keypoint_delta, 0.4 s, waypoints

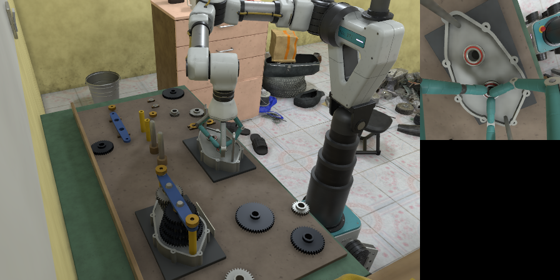R 44 680 889, 0 100 0, 88 0 -47, 9, tips 0 -12 164, 5 3 162, -11 8 165. Base. Camera 1563, 1 57 82, 100 -1 0

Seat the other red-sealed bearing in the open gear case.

R502497500503501499496501503t500501501i504503503m503496500 B500500500
